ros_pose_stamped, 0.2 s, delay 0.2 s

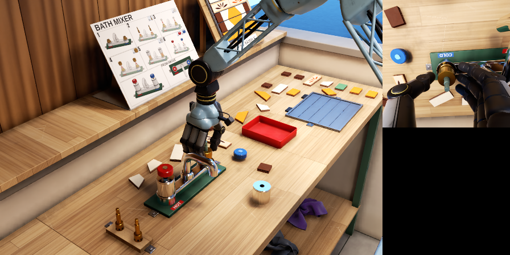R 757 -163 87, 1 0 -100, 15 99 0, 50, tips 0 -38 176, 30 36 178, 0 36 178, -30 35 178. Camera 111 793 820, 52 -70 -49, -81 -59 -2
pose: {position: {x: 0.7574, y: -0.1630, z: 0.0866}, orientation: {x: 0.073, y: 0.997, z: 0.001, w: 0.003}}
gripper: {position: 0.0504}
thumb: {thumb_x: 0.0000, thumb_y: -0.0380, thumb_z: 0.1759}
index: {index_x: 0.0303, index_y: 0.0356, index_z: 0.1784}
middle: {middle_x: 0.0000, middle_y: 0.0357, middle_z: 0.1784}
ring: {ring_x: -0.0303, ring_y: 0.0350, ring_z: 0.1776}

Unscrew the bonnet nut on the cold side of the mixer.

pose: {position: {x: 0.7572, y: -0.1628, z: 0.0867}, orientation: {x: 0.464, y: 0.886, z: 0.000, w: 0.003}}
gripper: {position: 0.0498}
thumb: {thumb_x: 0.0000, thumb_y: -0.0377, thumb_z: 0.1759}
index: {index_x: 0.0303, index_y: 0.0358, index_z: 0.1785}
middle: {middle_x: 0.0000, middle_y: 0.0355, middle_z: 0.1785}
ring: {ring_x: -0.0303, ring_y: 0.0353, ring_z: 0.1777}
